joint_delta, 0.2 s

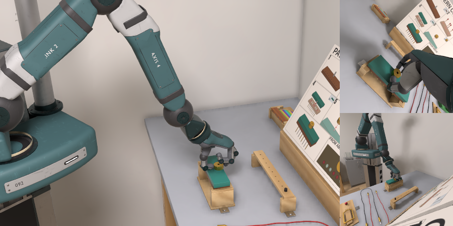R joints -66 44 117 -17 0, 262 489 74, 0 0 -100, 41 91 0, 16, tips 19 26 107, 18 69 108, 6 45 69. Torso joints 751. Base. Camera 1064 -380 837, -67 59 -44, 68 73 -6

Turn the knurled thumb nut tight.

R500500500500500497t486502500i513496500m500500499 B500500500
